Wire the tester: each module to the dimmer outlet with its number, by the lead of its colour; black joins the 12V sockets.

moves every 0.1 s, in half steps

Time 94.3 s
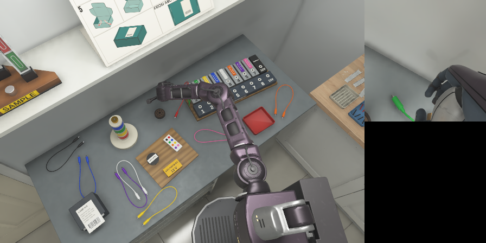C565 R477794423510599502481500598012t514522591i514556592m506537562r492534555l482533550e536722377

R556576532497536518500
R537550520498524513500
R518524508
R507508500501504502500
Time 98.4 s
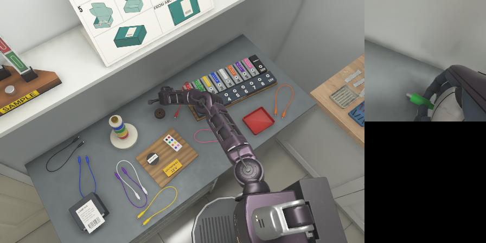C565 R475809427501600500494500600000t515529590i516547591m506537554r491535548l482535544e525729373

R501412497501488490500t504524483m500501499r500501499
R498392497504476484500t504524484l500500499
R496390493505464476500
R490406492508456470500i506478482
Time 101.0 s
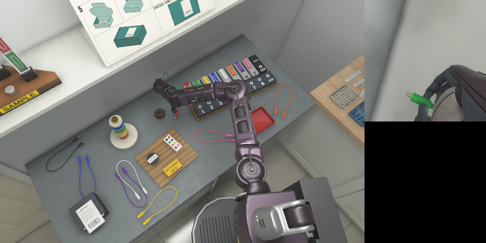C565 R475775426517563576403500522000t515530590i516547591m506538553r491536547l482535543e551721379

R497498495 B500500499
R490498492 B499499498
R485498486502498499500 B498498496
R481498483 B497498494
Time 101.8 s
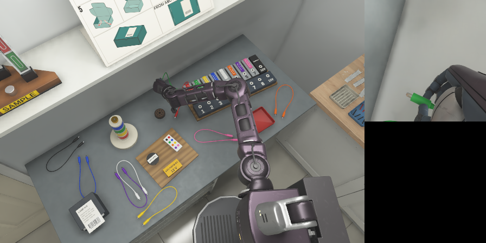C565 R475775426518563576403500523000t515530590i516547591m506538553r491536547l482535543e552721381

R453500463500494500500 B494495485
R448500459500492500500 B493495484
R442498455500492500500 B492494482
R439496450500492500500 B491493481
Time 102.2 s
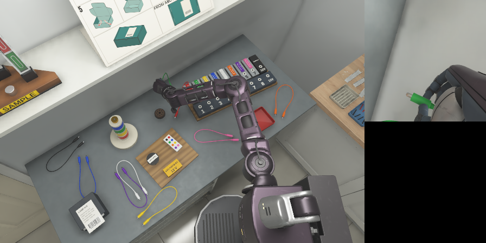C565 R475775426518563576403500523000t515530590i516547591m506538553r491536547l482535543e552721384

R436498450501492502500 B491493480
R431500445500490500500 B491493479
R428498445500490500500 B491493477
R425498439500488500500 B490492477
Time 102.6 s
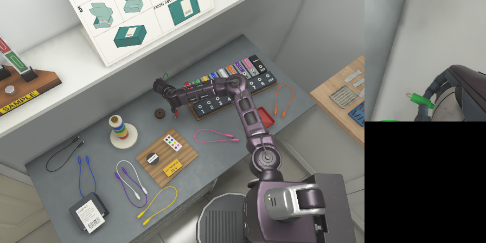C565 R475775426518563576403500523000t515530590i516547591m506538553r491536547l482535543e553722387

R423498439500488500500e433500484 B489492476
R423498439500488500500 B489492475
R422496437501490502500 B489492474
R418498435501490502500 B489491474
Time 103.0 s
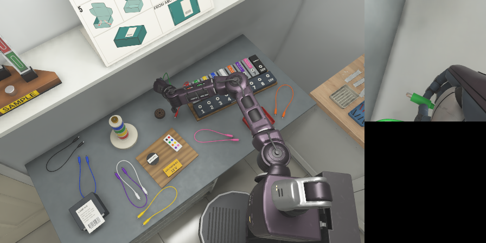C565 R475775426518563576403500523000t515530590i516547591m506538553r491536547l482535543e553722389

R417500433500488500500 B489491475
R415498434500488500500 B489491474
R418498435500488500500 B489492474
R417498433500488500500 B489492474
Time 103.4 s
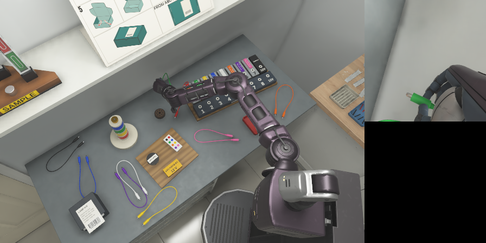C565 R475775426518563576403500523000t515530590i516547591m506538553r491536547l482535543e553724390

R419498434500488500500e429500465 B489492474
R420498435501488502500 B489491475
R423496439501488502500 B489491475
R424498440500490500500 B490492476
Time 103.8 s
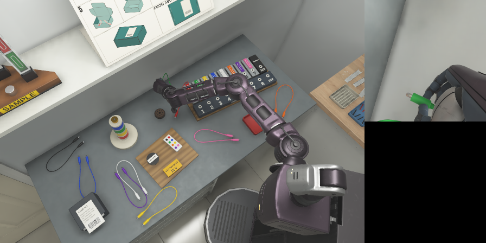C565 R475775427517563576403500522000t515530590i516547591m506538553r491536547l482535543e554724389

R426498441500490500500 B490493477
R428498440500490500500 B490493478
R432498443500490500500 B491493479
R439496450501490502500 B492493480
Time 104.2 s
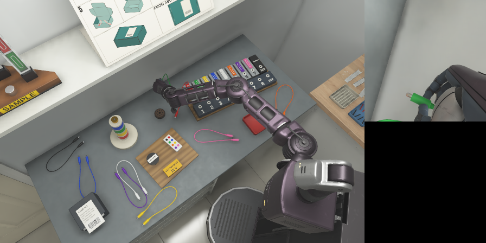C565 R475775426518563576403500523000t515530590i516547591m506538553r491536547l482535543e554726386

R441498454501492502500 B492494481
R444498456500492500500 B492494482
R449498456500492500500 B493495484
R453498460500492500500e457500462 B494495485
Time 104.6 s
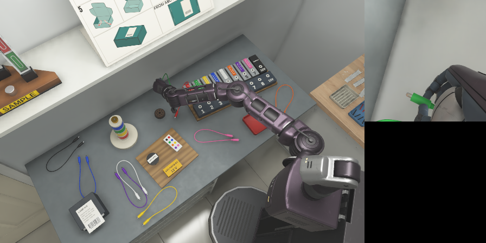C565 R475775426518563576403500523000t515530590i516547591m506538553r491536547l482535543e554727383

R459498466e463500464 B495496487
R464496470500496500500 B495496489
R470498473500496500500 B496497491
R476498479501496502500 B496497492
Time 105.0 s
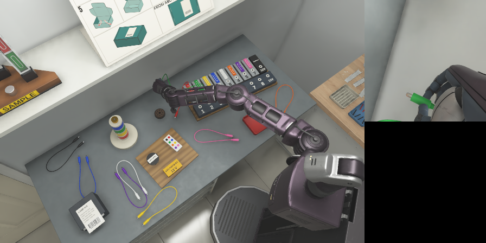C565 R474775426518563576403500523000t515530590i516547591m506538553r491536547l482535543e554728379

R481498483501496502500 B497498494
R488498488 B498498496
R492498491
hold
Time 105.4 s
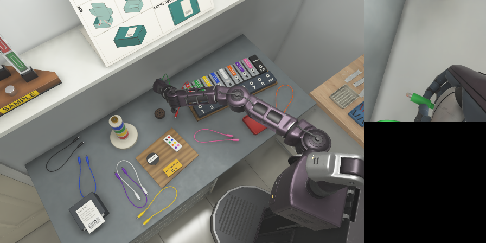C565 R474775426517563576402500522000t515530590i516547591m506538553r491536547l482535543e554728378

hold
hold
hold
R517494493504494500500
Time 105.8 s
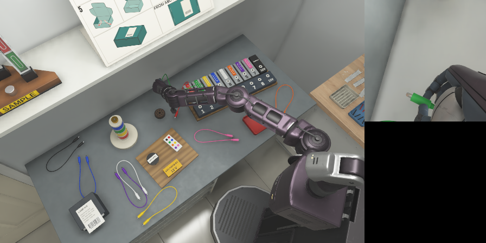C565 R474775426517563576402500522000t515530590i516547591m506538553r491536547l482535543e553728377

R532492488509488499500
R565488481515480498500
R591488473517476497500
R618490464520472498500
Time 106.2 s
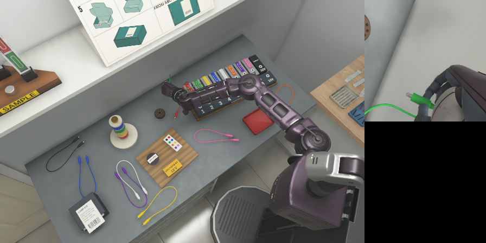C565 R486773422507555583400499509000t515530590i516547591m506538553r491536547l482535543e566725389

R639494456520472498500e636482574
R648504453521470500500e642490561
R647512454522470499500e639504544
R622534463521472500500e616516527
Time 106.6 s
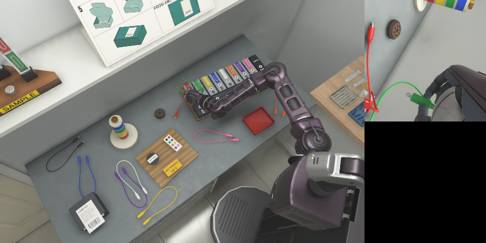C565 R512774415490543590401499489000t515530590i516547591m506538553r491536547l482535543e592724401

R587560475517476502500
R546582484512484500500
R517588493
R502576496502498499500t504523485i506477481
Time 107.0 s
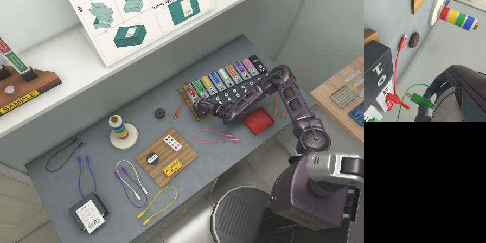C565 R520786412481537591402500480000t515530590i516547591m506538553r491536547l482535543e600730402

R499552498
R501526497
hold
R501502497
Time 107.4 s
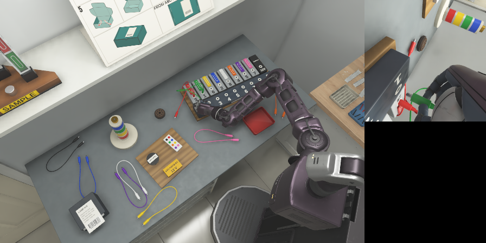C565 R520794412481537591402500480000t514529590i516547591m506538553r491536547l482535543e598734401

hold
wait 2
R499504498
R497510499
R497516499
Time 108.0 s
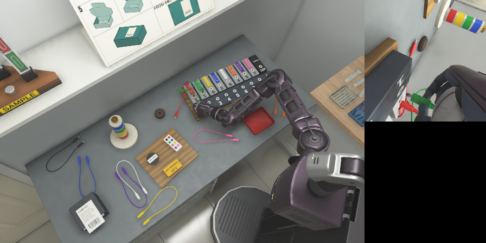C565 R520795413481537591402500480000t514529590i516547591m506538553r491536547l482535543e598734401

R499516498
R501512497
R499506498
R499504498e495500499
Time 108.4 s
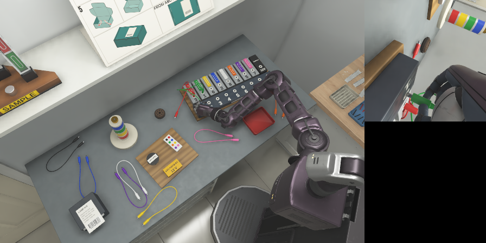C565 R520797413481537591402500480000t514530590i516547591m506538553r491536547l482535543e597736400

R501504497e495500499
R501504497e497500499
Re500500500
hold
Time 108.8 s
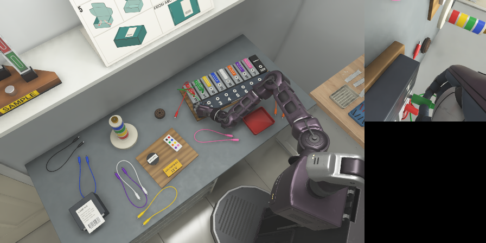C565 R520798412481537591402500480000t513530590i516547591m506538553r491536547l482535543e596736400

hold
R503506501
R504510502
R506514503
R506518503
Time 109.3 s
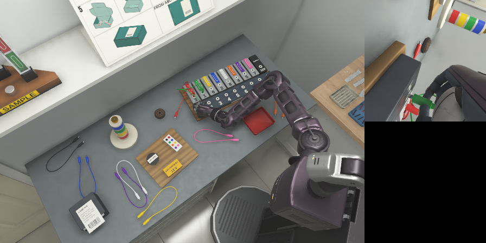C565 R520798413481537591402499480000t513530589i516547591m506538553r491536547l482535543e596736400

R509520504
R509522504
R509524504
R509528504
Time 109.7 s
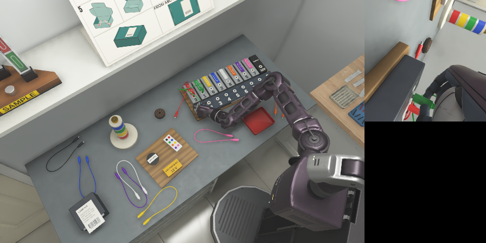C565 R520800413481537591402499480000t513530589i515548592m506538553r491536547l482535543e596737400

R509522504
hold
R508512502
R505506501t505517490i505481487
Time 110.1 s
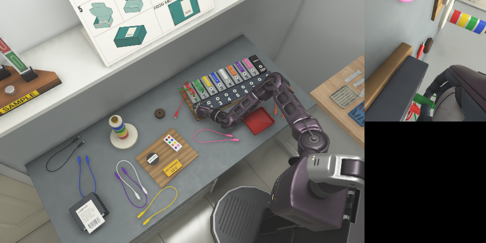C565 R520800413481537591402498480000t512531589i515548592m506538553r491536547l482535543e596737400

R504502500t502506497i502492497
R504498500t500499500i500501500
R503496501t500497500i500502500
R503494501t499495501i499503499
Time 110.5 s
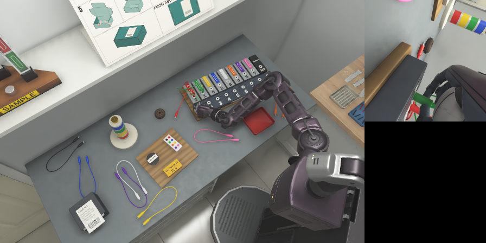C565 R520800413481538591402500480003t512529589i515551592m506538553r491536547l482535543e597737400

R500486500t500491502i499506499m500499504r500500501l500500502
R499478498t501494501i498506499m500498506r500498505l500499503
R498470497t502497500i499504499m500499506r500499504l501498505
R498470497i500501500m499500505l500499503e506478506
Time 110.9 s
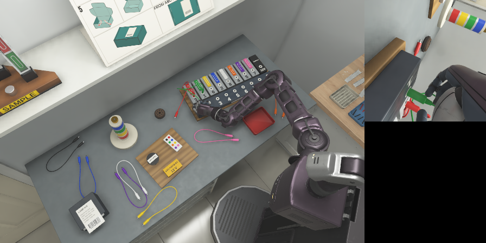C565 R520797414482538591402500480012t513522591i514557591m506536557r491535550l481534545e598735401

R501478497i500499500m499500504r500499503l500500503
hold
R501498497r500499503
Rl501500501
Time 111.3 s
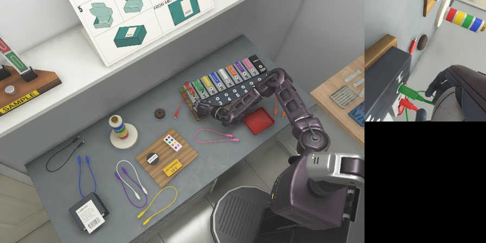C565 R520794413481538591402500480012t514522590i514557591m505536562r492533554l481533549e598733401

hold
hold
R503488485
R505476469l500499501
R509456460
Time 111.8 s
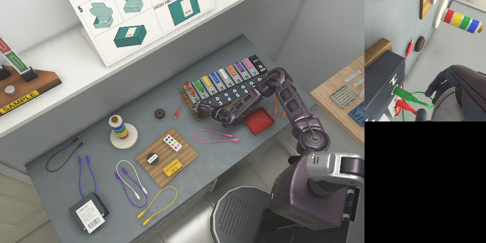C565 R521791410481538591402500480012t514522590i514557591m505536562r492533555l482533550e598733401

R509442460
R505438474
R501442486
R498428492497502499500
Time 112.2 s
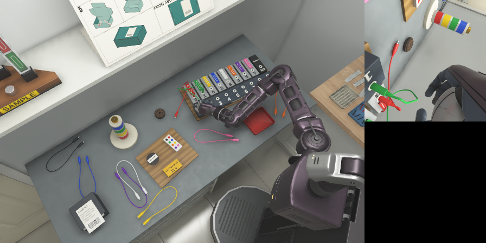C565 R522780406481538591402500480012t514522590i514557591m505536562r492533555l482532550e601729402

R494410490493506500500e513456506
R487410478481516499500e490454503
R482430464470524497500e464458498
R472456449456530496500
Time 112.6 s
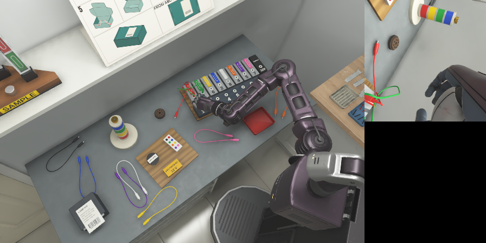C565 R520766401491550586400499491012t514522590i514557591m505536562r492533555l482532550e599721403

R470474445452534498500
R469486444450538501500e414402472
R472486444449540504500e423400466
R473488446448540507500e441426467
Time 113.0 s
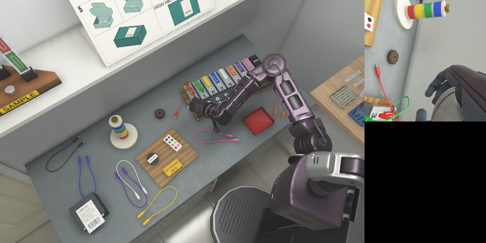C565 R514764391509576565401498515012t514522590i514557591m505536562r492533555l482532550e585707398

R475492445448538510500e459452473
R476494447450538513500e467458475
R476494447452538517500e471470478
R475496445453538518500e478478483
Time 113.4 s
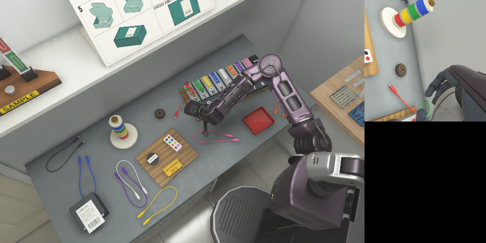C565 R510763380514593534408499540012t514522590i514557591m505536562r492533555l482532550e578699393

R475498445453538523500e484490488
R476498447455538526500
R478502446456538528500
R480504447460536530500
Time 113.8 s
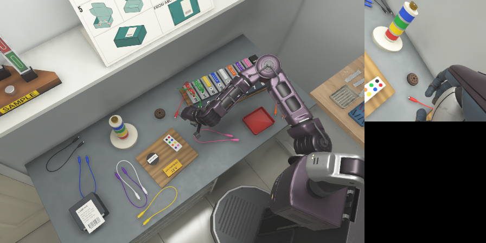C565 R505764369502600504421499561012t514522590i514557591m505536562r492533555l482532550e575699392

R482506450464534530500
R487506461473526525500
R491504473481516516500
R496504486491508508500
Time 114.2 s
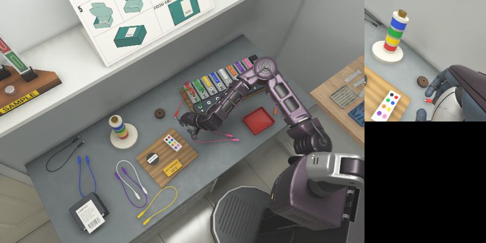C565 R502765363488599489431500572012t514522590i514557591m505536562r492533555l482532550e574703393

hold
hold
hold
hold
B500508500
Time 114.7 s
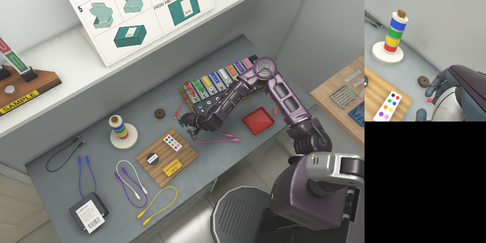C565 R502765362487598488432500573012t514522590i514557591m505536562r492533555l482532550e574704393

B500522500
B499539500
B499552500
B499559501
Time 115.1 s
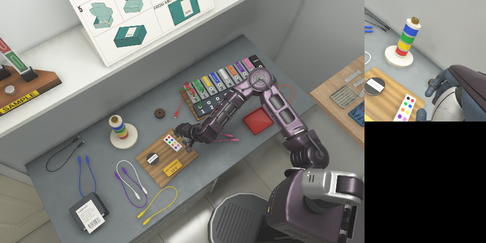C565 R495765347487598488432500573012t514522590i514557591m505536562r492533555l482532550e568704380

B499561501
B499558500
B499549500
B499536500
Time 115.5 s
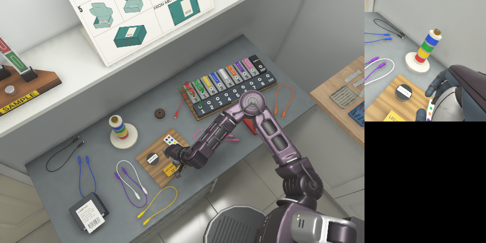C565 R486765326487598488432500573012t514522590i514557591m505536562r492533555l482532550e559704359

B500520500
hold
hold
hold
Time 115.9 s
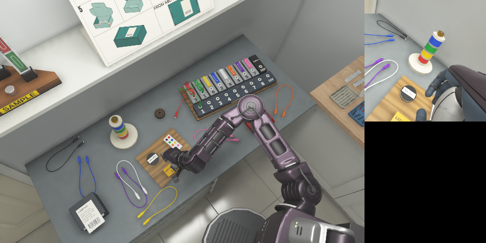C565 R485765324487598488432500573012t514522590i514557591m505536562r492533555l482532550e557704354

hold
hold
hold
hold
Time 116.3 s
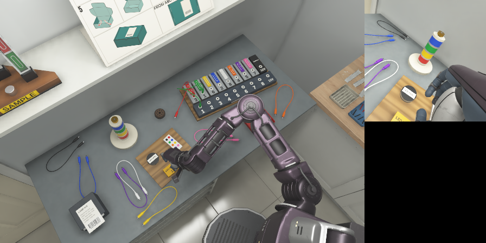C565 R484765324487598488432500573012t514522590i514557591m505536562r492533555l482532550e557704354

hold
R493498481e483488487
R482498453e459478469
R462504411e424462438
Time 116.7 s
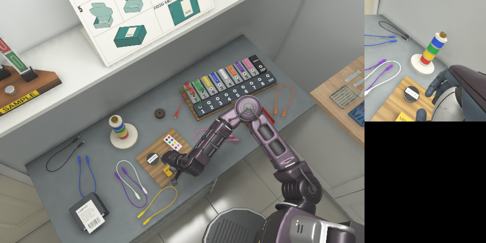C565 R483765319487598487432500573012t514522590i514557591m505536562r492533555l482532550e554702352

R447516381e401472414
R439538364e389510401
R439562364
R447588378
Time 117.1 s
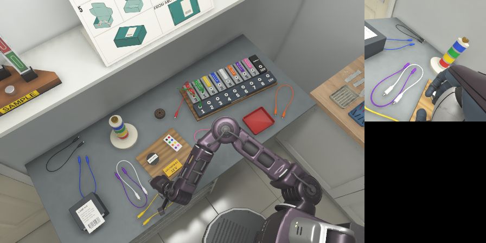C565 R471773295487598488432500573012t514522590i514557591m505536562r492533555l482532550e534702335

R456608396
R467626420e445596418
R477634441
R487612466
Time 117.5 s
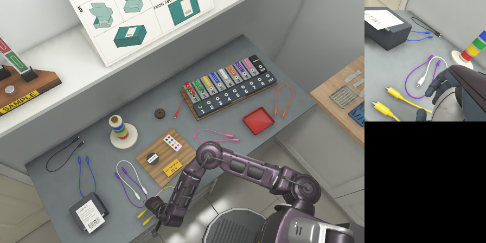C565 R465797281487598488432500573012t514522590i514557591m505536562r492533555l482532550e523720319

R494578482
R500540496
hold
hold
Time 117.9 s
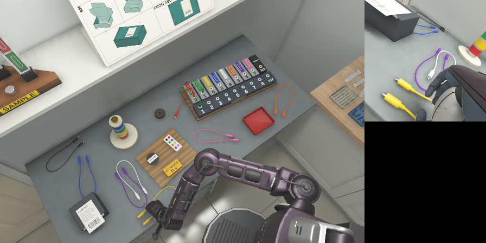C565 R464804280487598488432500573012t514522590i514557591m505536562r492533555l482532550e522728315

hold
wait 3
R500500500
hold
R503500501
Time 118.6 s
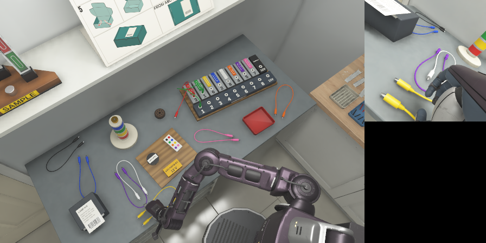C565 R464804280487598488432500573012t514522590i514557591m505536562r492533555l482532550e522728315

hold
hold
R501498497
R496504493499500503500e499498494
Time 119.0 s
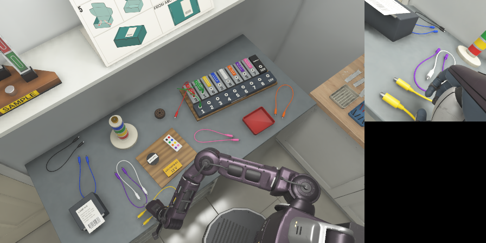C565 R464804280487598488432500573012t514522590i514557591m505536562r492533555l482532550e522728316

R490512487494500506500
R482526478487500514500
R475538468482500520500e508556493
R475544468482500520500e511568491
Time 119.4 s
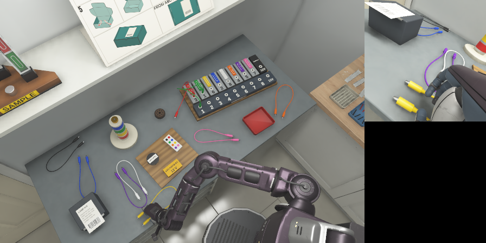C565 R461808277480596481432500573012t514522590i514557591m505536562r492533555l482532550e522733314

R482542478486500515500e515566494
R490534487492500510500e513550495
R496526493e512540497
R501516497e509526499
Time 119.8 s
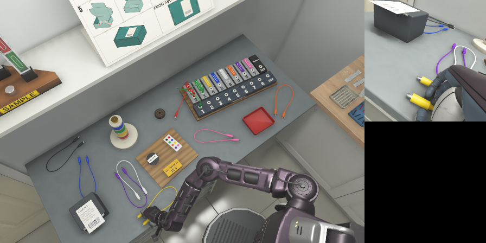C565 R458816273473593475432500573012t514522590i514557591m505536562r492533555l482532550e525743313

hold
hold
hold
Rt501505500i501496500
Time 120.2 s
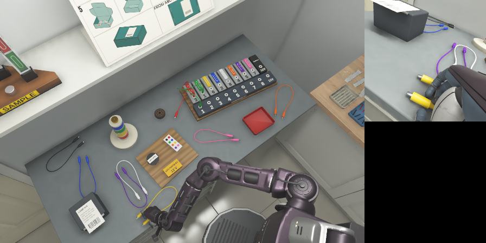C565 R458816273473593475432500573012t514522590i514557591m505536562r492533555l482532550e525745313

hold
Ri500496500
Ri500496500
Ri500496500
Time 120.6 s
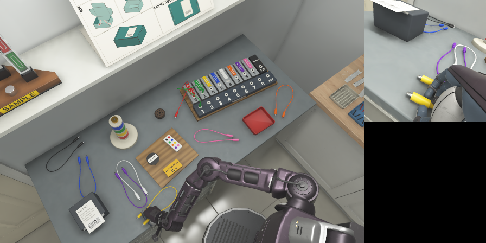C565 R458816274473593475432500573004t515527590i515552591m505536562r492533555l482532550e525745313

Rt500501500i501495500
Rt500497500i501495500
Rt500499500i500499500
Rt500503498i500498498m500500499r500501499l500501499
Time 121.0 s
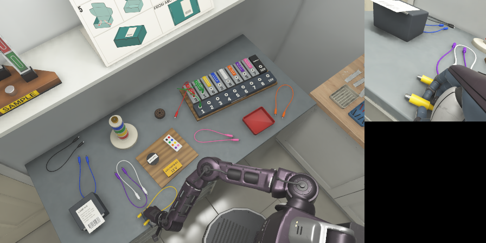C565 R458816274473593475432500573004t515526590i516548592m505536562r492533555l482532550e525745313

Rt500507497i500497497m500500497r500500498l501500498
Ri501496497r500500497l501500498
Rt501507498i501495498m500500497l501500498
Rm500500497r500500498l501500498
